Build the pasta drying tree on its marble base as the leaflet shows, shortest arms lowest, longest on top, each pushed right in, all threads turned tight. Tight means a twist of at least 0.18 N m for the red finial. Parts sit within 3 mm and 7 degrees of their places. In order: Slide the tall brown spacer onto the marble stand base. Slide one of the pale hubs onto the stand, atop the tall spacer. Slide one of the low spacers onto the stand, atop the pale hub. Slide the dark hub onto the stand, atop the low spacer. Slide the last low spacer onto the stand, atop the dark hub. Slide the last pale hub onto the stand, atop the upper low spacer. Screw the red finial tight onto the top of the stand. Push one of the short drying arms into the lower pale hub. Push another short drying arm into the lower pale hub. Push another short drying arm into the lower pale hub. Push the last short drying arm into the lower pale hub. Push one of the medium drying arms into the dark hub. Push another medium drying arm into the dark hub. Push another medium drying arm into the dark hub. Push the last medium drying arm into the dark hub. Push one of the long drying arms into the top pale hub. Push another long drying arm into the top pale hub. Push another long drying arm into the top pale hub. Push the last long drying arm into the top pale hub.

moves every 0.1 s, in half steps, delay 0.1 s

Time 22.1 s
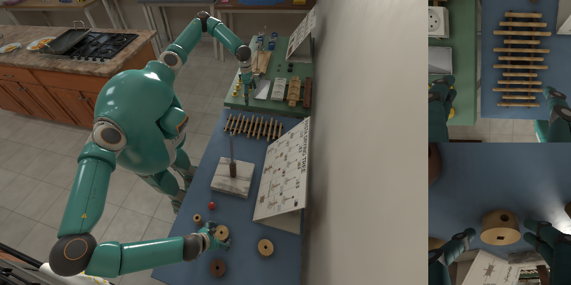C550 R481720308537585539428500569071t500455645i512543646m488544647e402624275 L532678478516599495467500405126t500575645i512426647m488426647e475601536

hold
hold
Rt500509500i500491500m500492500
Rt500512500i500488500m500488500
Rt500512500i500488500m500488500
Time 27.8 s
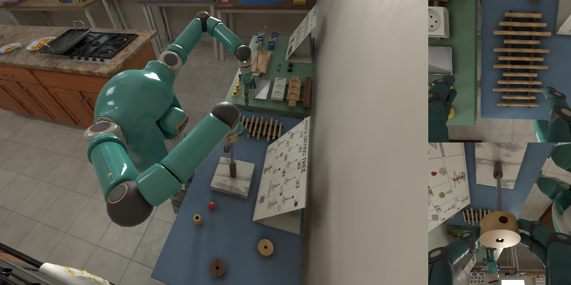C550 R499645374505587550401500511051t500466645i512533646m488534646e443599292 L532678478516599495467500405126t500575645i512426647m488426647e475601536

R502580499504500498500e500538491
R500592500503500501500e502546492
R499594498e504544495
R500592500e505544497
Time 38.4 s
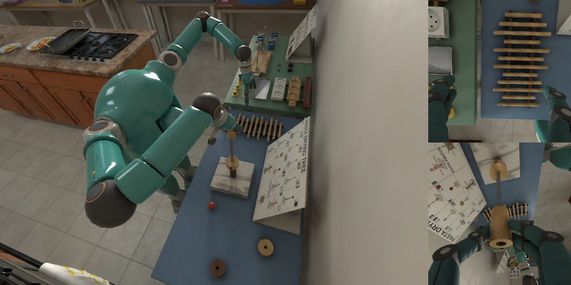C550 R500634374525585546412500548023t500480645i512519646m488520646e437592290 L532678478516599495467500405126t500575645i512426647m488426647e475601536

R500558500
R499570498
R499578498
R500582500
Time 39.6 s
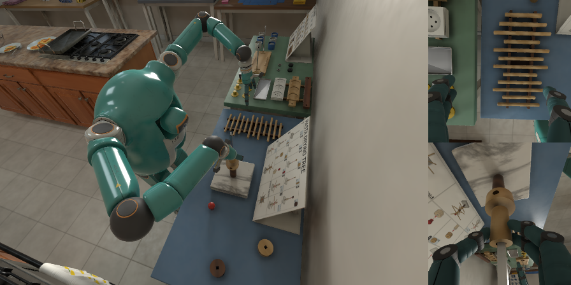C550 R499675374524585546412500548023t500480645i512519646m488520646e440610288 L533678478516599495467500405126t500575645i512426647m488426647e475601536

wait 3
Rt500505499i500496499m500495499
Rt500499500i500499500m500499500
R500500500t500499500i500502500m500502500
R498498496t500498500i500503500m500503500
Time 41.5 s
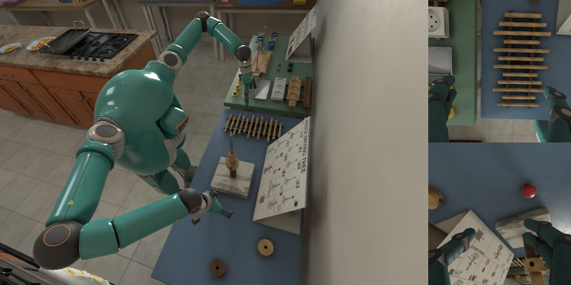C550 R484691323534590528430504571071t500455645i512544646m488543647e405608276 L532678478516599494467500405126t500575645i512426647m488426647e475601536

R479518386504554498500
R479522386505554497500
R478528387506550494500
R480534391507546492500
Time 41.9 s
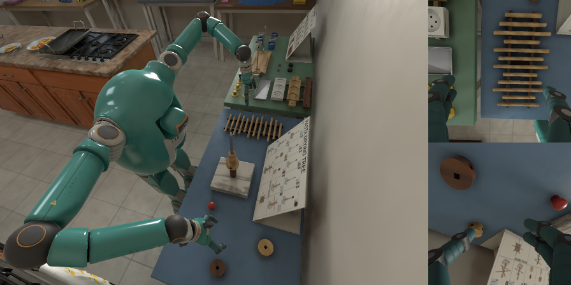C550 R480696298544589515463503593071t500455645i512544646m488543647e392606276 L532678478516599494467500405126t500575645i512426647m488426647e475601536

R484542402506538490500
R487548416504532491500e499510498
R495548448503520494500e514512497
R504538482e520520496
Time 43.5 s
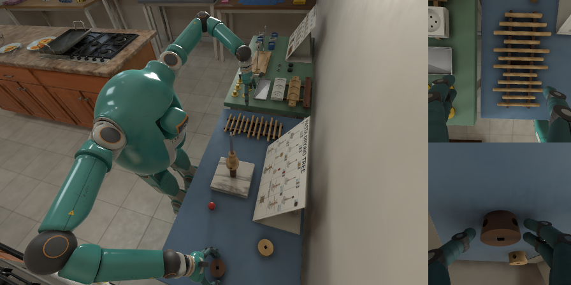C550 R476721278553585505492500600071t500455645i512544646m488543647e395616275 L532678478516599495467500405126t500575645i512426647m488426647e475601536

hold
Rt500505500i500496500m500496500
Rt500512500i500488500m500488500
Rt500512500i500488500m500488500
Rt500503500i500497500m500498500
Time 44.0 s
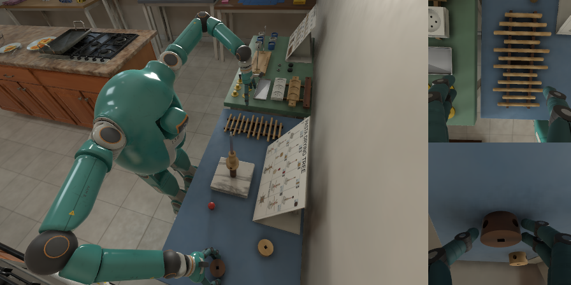C550 R476721278553585504492500600057t500463645i512537646m488537647e395616275 L532678478516599495468500405126t500575645i512426647m488426647e475601536

Rt500503500i500498500m500498500
Rt500508498i500495499m500495499
R500496500t500512498i500492499m500491499
R501478502i500492499
R503456510499498503500t500512498i500490499m500489499
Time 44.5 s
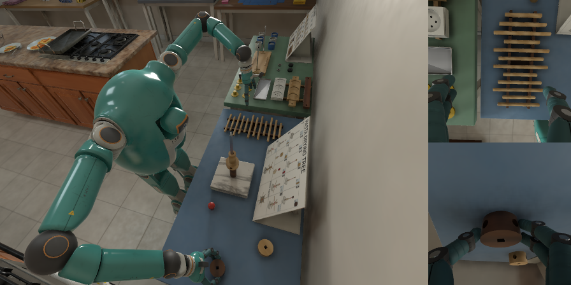C550 R476720278553585504492500600052t500466645i512535646m488535647e395616275 L532678478516599495467500405126t500575645i512426647m488426647e475601536

R511434533496494509500i500489498m500489498
R520420558495490516500
R528414573494486522500i500490498
R531414583494482522500
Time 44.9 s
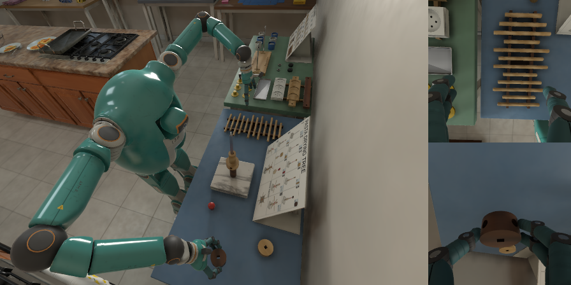C550 R479705286545589504487502599051t500466645i512534646m488534647e393609275 L532678478516599495467500405126t500575645i512426647m488426647e475601536

R530416589495480521500
R528416590497480520500e553480506
R527416588499478519500
R528416590501476518500
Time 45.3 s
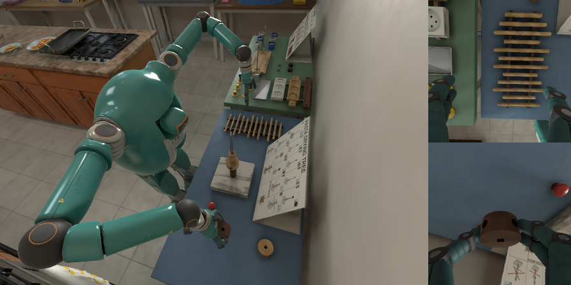C550 R485687305531595506472503596051t500465645i512534646m488534647e400605276 L532678478516599495468500405126t500575645i512426647m488426647e475601536

R527416588502474512500
R524416587503470510500
R521414586507468505500
R519416585510468501500e544474517
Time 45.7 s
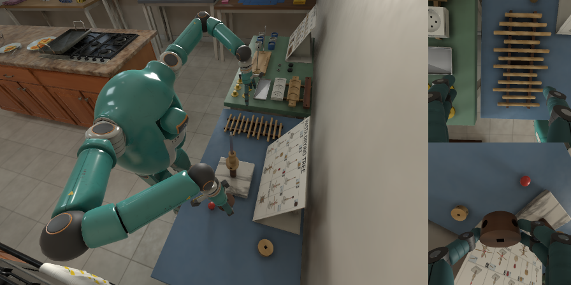C550 R491669324520597513453498588051t500465645i512534646m488534647e413601278 L532678478516599495468500405126t500575645i512426647m488426647e475601536

R516416585512466496500e536474517
R517414586513462491500e535478518
R513418586514460488500e534484516
R513416586514460483500e532484517
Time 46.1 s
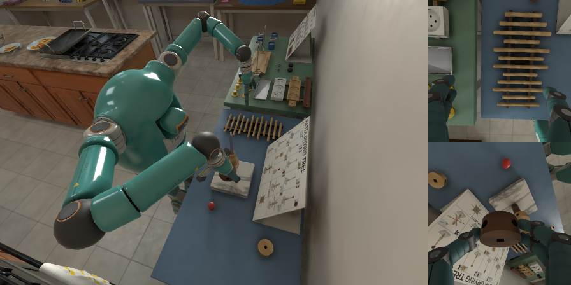C550 R495648345519594528428494570051t500465645i512534646m488534647e424595283 L533678478516599495468500405126t500575645i512426647m488426647e475601536

R514422588516458483500e535486518
R515422592517456482500
R518436592517456484500
R519452585513460486500
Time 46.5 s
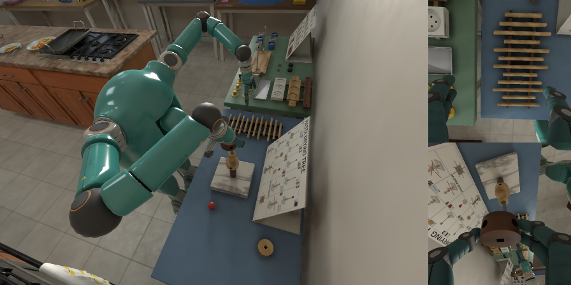C550 R497633362520588543411497546051t500465645i512534646m488534647e430593286 L532678478516599495468500405126t500575645i512426647m488426647e475601536

R513488559507472492500
R506518528505486497500
R501522506
hold
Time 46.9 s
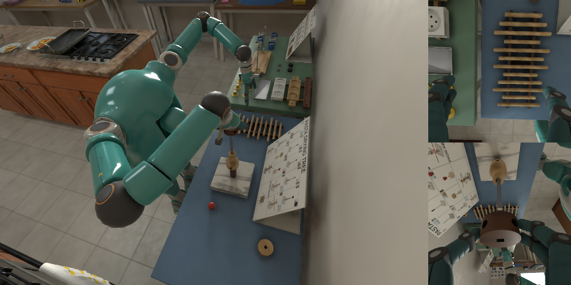C550 R500632373515585551405499530051t500465645i512534646m488534647e440595291 L533678478516599495467500405126t500575645i512426647m488426647e475601536

hold
hold
hold
R501504502500502500500
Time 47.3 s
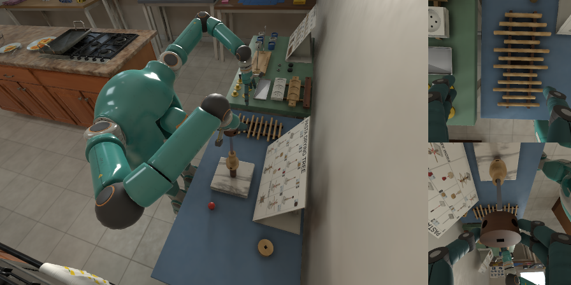C550 R500632373515585551405499530051t500465645i512534646m488534647e439596291 L532678478516599495467500405126t500575645i512426647m488426647e475601536

R499508503497504499500
R499510503
R499510503
R500512500
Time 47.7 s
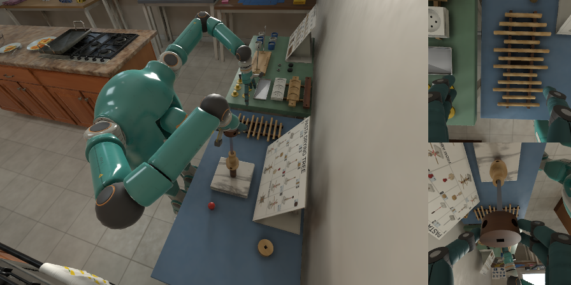C550 R500634374517585549405500532051t500465645i512534646m488534647e439596291 L532678478516599495468500405126t500575645i512426647m488426647e475601536

R500510500
R500508500e497496499
R500510500
R500510500500502500500
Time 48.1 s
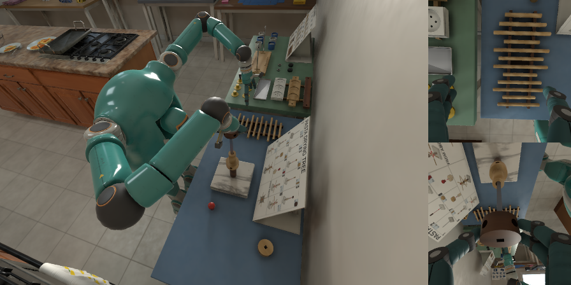C550 R500636374517585549405500532051t500465645i512534646m488534647e439596291 L532678478516599495467500405126t500575645i512426647m488426647e475601536

R500510500
R500510500
R500510500
R500510500
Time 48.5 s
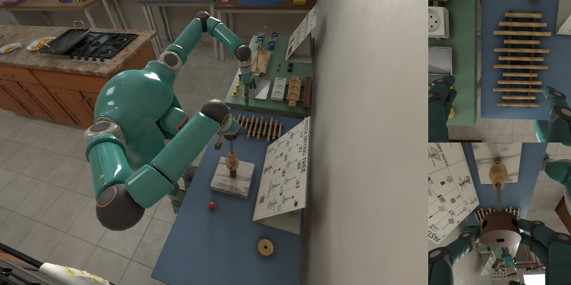C550 R500639374517585549405500532051t500465645i512534646m488534647e439597290 L532678478516599495467500405126t500575645i512426647m488426647e475601536

R500508500
R500506500
hold
hold
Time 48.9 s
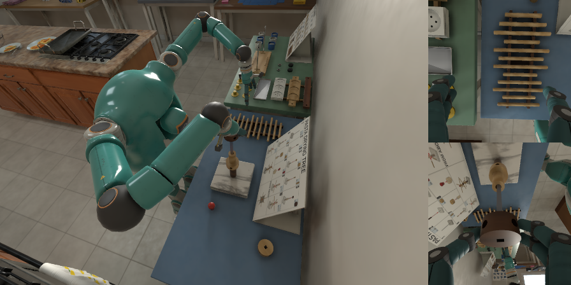C550 R500640374517585549405500532051t500465645i512534646m488534647e439598290 L532678478516599495467500405126t500575645i512426647m488426647e475601536

hold
R500518500
R500540500
R500564500
R500576500e503530496
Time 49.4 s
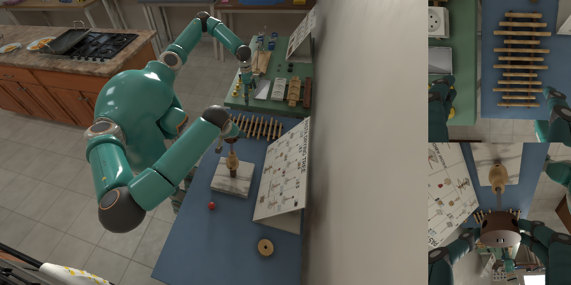C550 R499644374517585549405500532051t500465645i512534646m488534647e440600290 L532678478516599495467500405126t500575645i512426647m488426647e475601536

R500584500e504532495
R500576500500498500500e505532497
R500562500
R502538499
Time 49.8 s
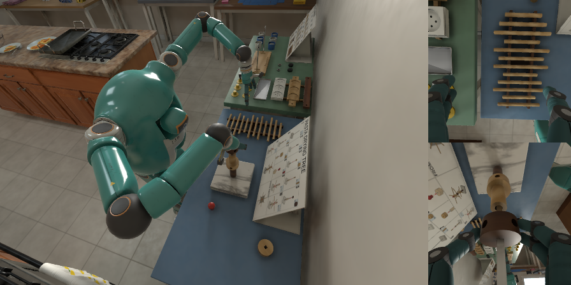C550 R499661374516585550405499532051t500465645i512534646m488534647e441607289 L532678478516599495467500405126t500575645i512426647m488426647e475601536

R500526500
R500518500
R500508500
hold
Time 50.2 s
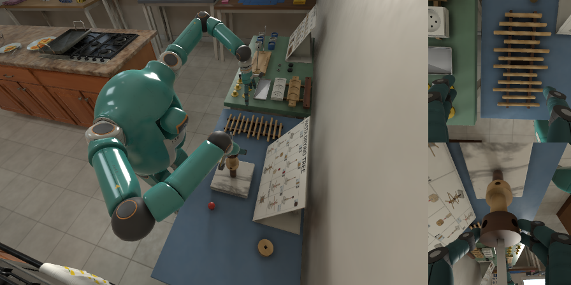C550 R499668374516585550405500531051t500465645i512534646m488534647e441610288 L532678478516599495467500405126t500575645i512426647m488426647e475601536

hold
Rt500507499i500496500m500495500 L506486499496492500500t500492500i500508500m500508500
R500500500t500501500i500500501m500500501 L516474496492482502500t500488500i500512500m500512500
Rt500498500i500501500m500501500 L532486492486466508500t500489500i500511500m500511500
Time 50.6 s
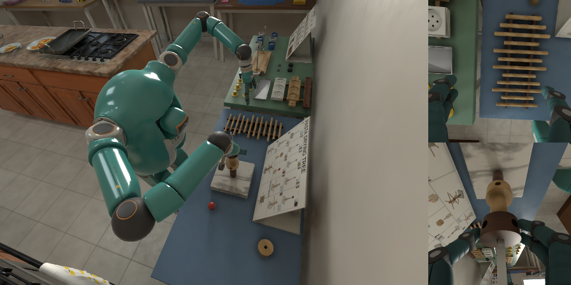C550 R499668374516585550405500531052t500465645i512534646m488534647e441610288 L533676477516598493472498404122t500570646i512431647m488431647e475601536

R500498496t500497500i500502500m500502500 L547508486477448512500t500491500i500511500m500511500
R495492482t500496500i500504500m500503500 L554522482476440515500t500493500i500511500m500511500
R487482464t500495500i500505500m500505500 L555528479476438515500t500494500i500511500m500511500
R478468434m500505499 L552532474477438517500t500494500i500511500m500511500
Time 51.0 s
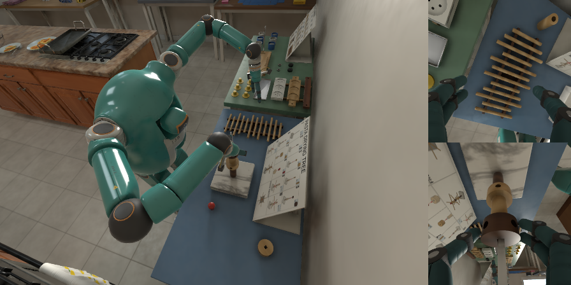C550 R498666371516585550405500531059t500461645i512537647m488538647e440610288 L543678474511598483510482402096t500558646i512445647m488445647e480604534

R470456414498500501500m500503499e423472467 L549536469478438519500t500494500i500511500m500511500
R462450405494500501500e416462470 L546538464481438519500t500493500i500511500m500511500
R456446406485500501500 L543540458481438519500t500492500i500511500m500511500
R444450410471502505500 L541544450482438521500t500491500i500512500m500512500
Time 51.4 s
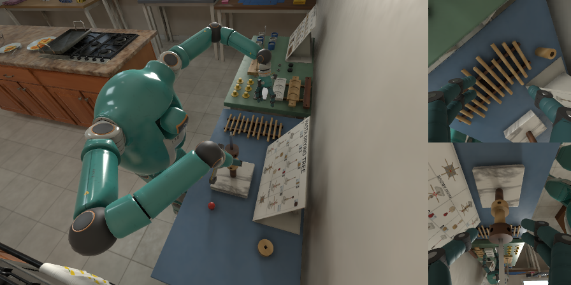C550 R491657352516587547405501532065t500458645i512540647m488541646e424604281 L554686466507596472556473422075t500551646i512458647m488458647e489612528

R435454417458502507500m500499500 L541538446483438518500t500491500i500505500m500505500e538532461
R429474415452504512500 L541534441483438518500t500491500i500505500m500505500e535528460
R433494409453506514500 L542532439481438519500t500491500i500503500m500503500e534530459
R454524402475504513500 L544524442481438519500t500498499i500504499m500504499
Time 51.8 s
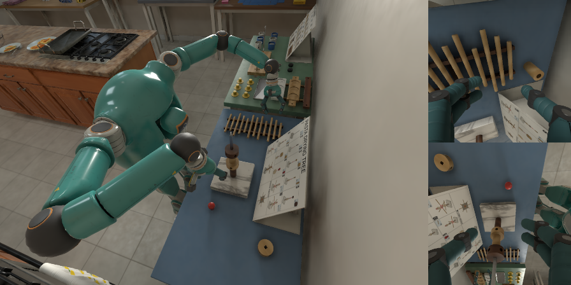C550 R477649333512598518406505533065t500458645i512540647m488541646e410596279 L562694454508593463588476460056t500540646i512467647m488467647e497620520

R473544396497504511500 L550510446480436518500t500489498i500511498m500511498
R477552390500504504500 L554504448480438518500t500497500i500501500m500501500
R474546389494502497500 L557500449478438519500t500489498i500506499m500506499
R469530396484498491500 L558500453476440518500t500500501i500496501m500496501
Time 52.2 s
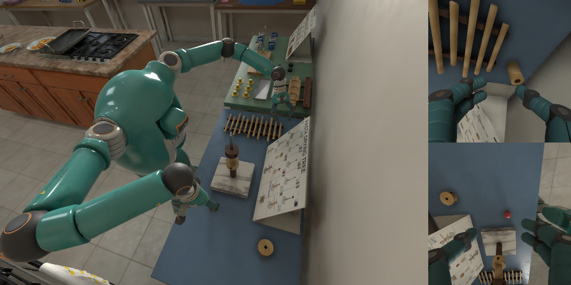C550 R470658310507599512406502535065t500458645i512540647m488540646e398597278 L574696442514588455599487507043t500532645i512473646m488473646e504626511

R466518407475498486500 L557506458476446515500
R469508430475498488500 L538522470484464509500t500503501
R479504452482498492500 L518532483
R489502476489500497500 L506528494500496500500
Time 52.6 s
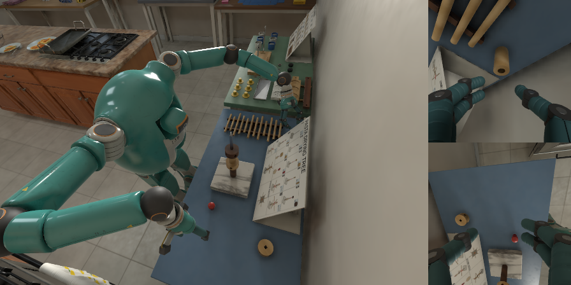C550 R464662292515599498407515532065t500458645i512540647m488540646e383595280 L583699434522583449592500540045t500532646i512470647m488470647e508631502

Li500499500m500499500
hold
hold
L503516496
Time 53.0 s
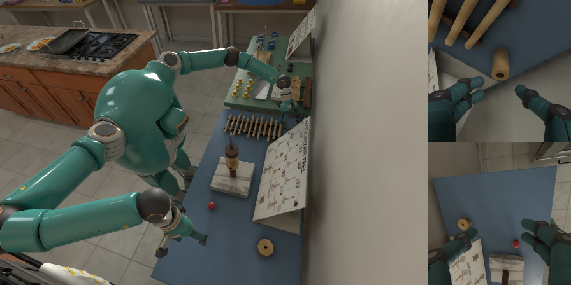C550 R463662290516599494407517532065t500458645i512540647m488540646e380595280 L584701433523583449591500540046t500532646i512469647m488469647e508633500

L506534494
L506548494
L504548495
L503538496
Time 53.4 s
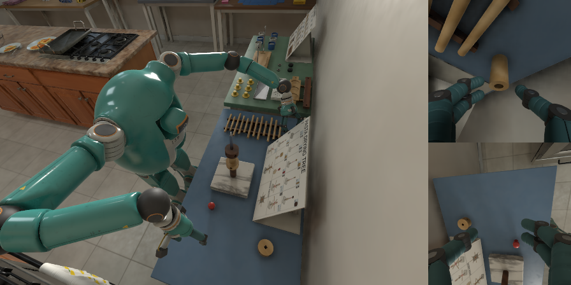C550 R463662290516599494407517532065t500458645i512540647m488540646e381595280 L585709432522583449592500540046t500532646i512469647m488469647e509637497

L500526500
hold
L501504502
hold
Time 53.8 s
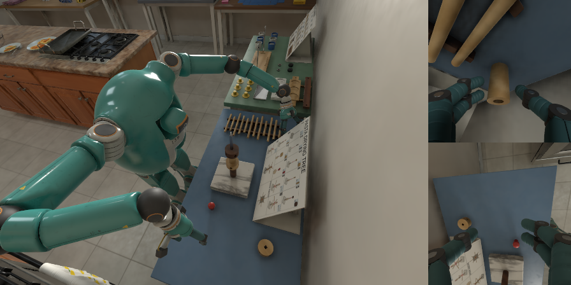C550 R463662290516599494407517532065t500458645i512540647m488540646e381595280 L585714432523583449592500540046t500532646i512469647m488469647e508640495

hold
Lt500495500i500505500m500505500
Lt500488500i500512500m500512500
Lt500488500i500512500m500512500
Lt500498499i500502499m500502499
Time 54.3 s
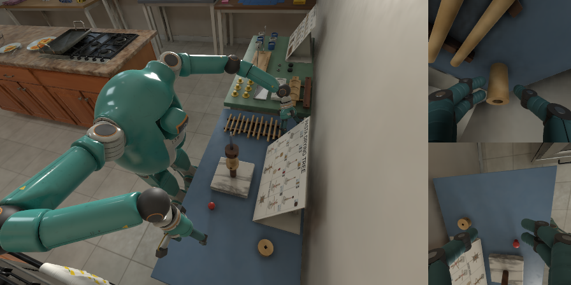C550 R463662290516599494407517532065t500458645i512540647m488540646e381595280 L585714432523583449592500540036t500527646i512474647m488474647e509640495

Lt500495498i500504498m500504498
Lt500490497i500507498m500507498
L500496500t500487496i500510498m500510498
L499476498498500501500
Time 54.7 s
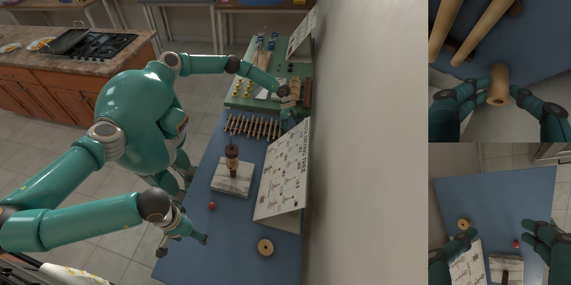C550 R463662290516599494407517532065t500458645i512540647m488540646e381595280 L585714432523583449592500540025t500521645i512479646m488479646e509640495

L495452498i500510497
L476424493m500509497
L451408485498502501500
L434400479496502502500
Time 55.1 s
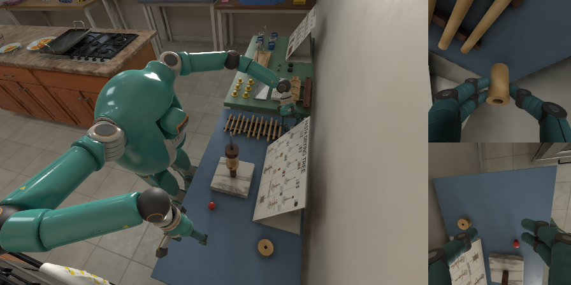C550 R463662290516599494407517532065t500458645i512540647m488540646e381595280 L583704431523583449591500540023t500520645i512480646m488480646e508634500

L423402476496502505500
L420404473496502505500
L418406469496502505500
L416408466
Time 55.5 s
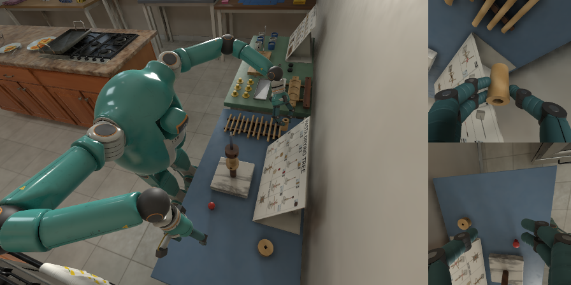C550 R463662290516599494407517532065t500458645i512540647m488540646e381595280 L568683426521582446592502540023t500520645i512480646m488480646e504619511

L417410463497502504500
L416412459497502504500e485450510
L416416454497502504500e488452504
L416418450497500504500
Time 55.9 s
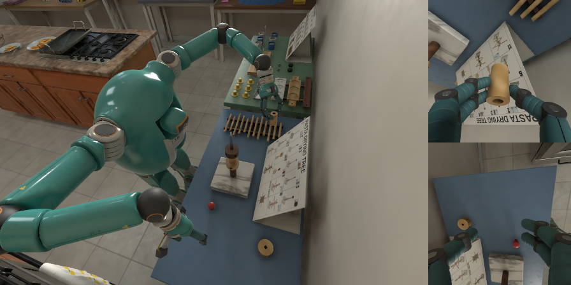C550 R463662290516599494407517532065t500458645i512540647m488540646e381595280 L550663419519581445592505539023t500520645i512480646m488480646e499608516

L416424445
L417426435499498503500
L417430431502498504500
L419434426502498504500
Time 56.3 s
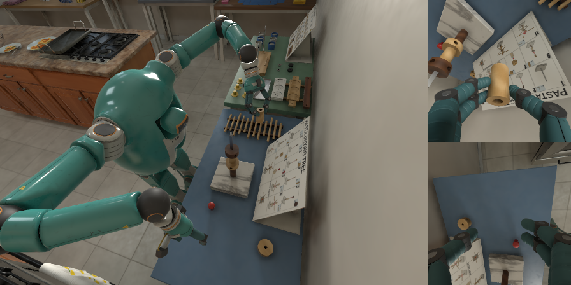C550 R463662290516599494407517532065t500458645i512540647m488540646e381595280 L531646407519581444591507540023t500520645i512480646m488480646e500600512

L421438422504498503500e526456427
L425438420504502500500e524450414
L427436419506504499500e518448406
L429438423509508495500e510448401
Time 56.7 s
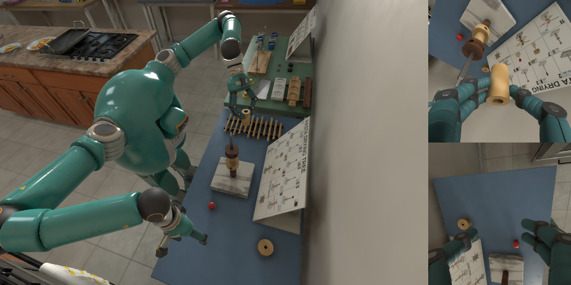C550 R463662290516599494407517532065t500458645i512540647m488540646e381595280 L514632390519582446591506541023t500520645i512480646m488480646e505590497

L435442430510514493500e501450409
L457480455507512496500
L479510477
L494516494500502500500
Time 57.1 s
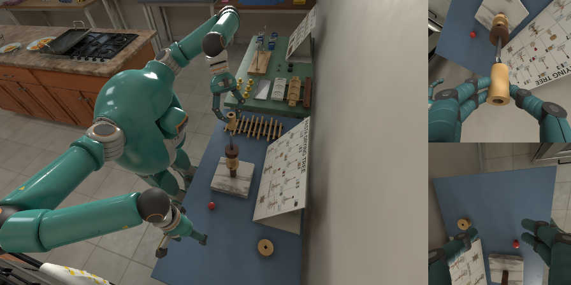C550 R463662290516599494407517532065t500458645i512540647m488540646e381595280 L500622376518585451594500534023t500520645i512480646m488480646e507581478

L499508498500502500500
L500500500
hold
L500500500
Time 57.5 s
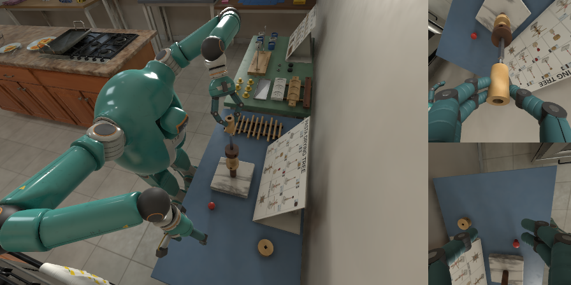C550 R463662290516599494407517532065t500458645i512540647m488540646e381595280 L500624375517585451594500533023t500520645i512480646m488480646e507582477

L501506502501500502500
L503510501
L503510501503500501500
L501510502504500503500
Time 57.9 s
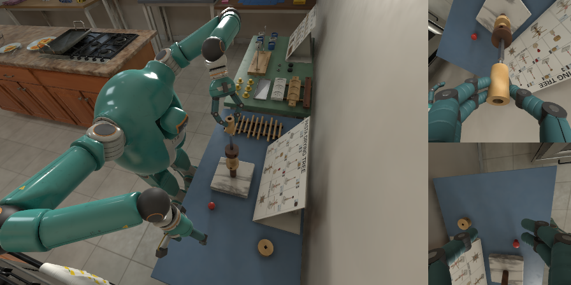C550 R463662290516599494407517532065t500458645i512540647m488540646e381595280 L500625375517586451594501533023t500520645i512480646m488480646e507582477

L501512502
L500512500
L500512500
L500510500
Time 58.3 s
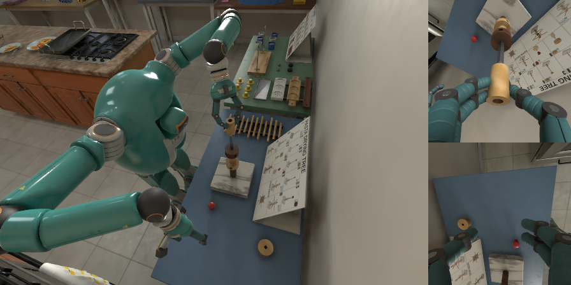C550 R463662290516599494407517532065t500458645i512540647m488540646e381595280 L500627375516587452594501533023t500520645i512480646m488480646e508583477

L500510500
L500512500
L500512500
L500510500
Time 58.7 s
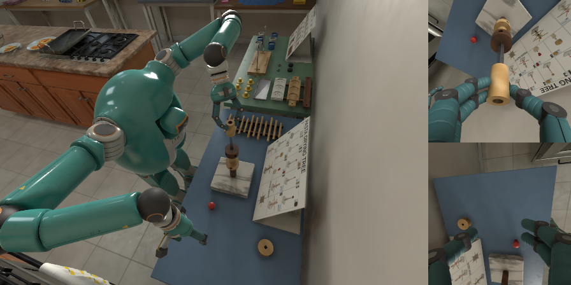C550 R463662290516599494407517532065t500458645i512540647m488540646e381595280 L500630375516587452594501533023t500520645i512480646m488480646e508584477

L500510500
L500510500
L500508500
hold
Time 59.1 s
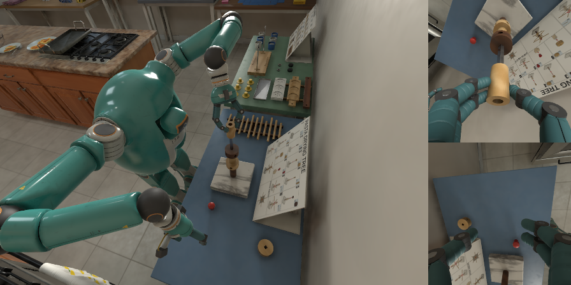C550 R463662290516599494407517532065t500458645i512540647m488540646e381595280 L500632375516586452594501533023t500520645i512480646m488480646e509586477

hold
hold
L500520500
L500542500
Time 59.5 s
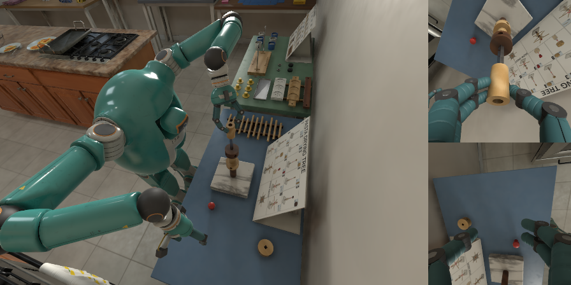C550 R463662290516599494407517532065t500458645i512540647m488540646e381595280 L500633375516586452594501533023t500520645i512480646m488480646e509586477

L500564500
L499574498
L497564499e510526493
L498546501e505516497
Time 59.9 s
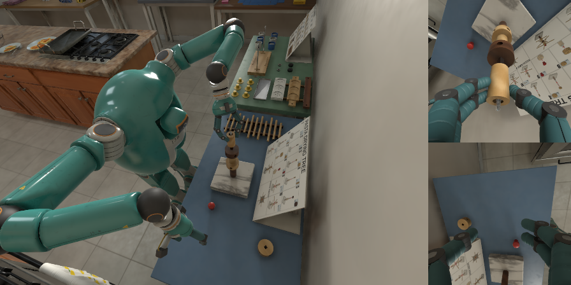C550 R463662290516599494407517532065t500458645i512540647m488540646e381595280 L500647375516587453594501533023t500520645i512480646m488480646e511592476

L498528501
L500518500
L500510500
L500504500
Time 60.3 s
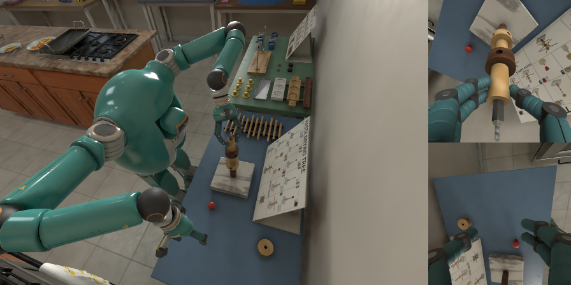C550 R463662290516599494407517532065t500458645i512540647m488540646e381595280 L500653375516586452594501533023t500520645i512480646m488480646e512595475

hold
hold
R507490501499504498500t500497500i500504500m500504500 L500500500t500495499i500505499m500504499
R522488502499508498500 L500498500t500499500i500501500m500501500
R548516504501518497500t500497500 Lt500501500i500498500m500498500
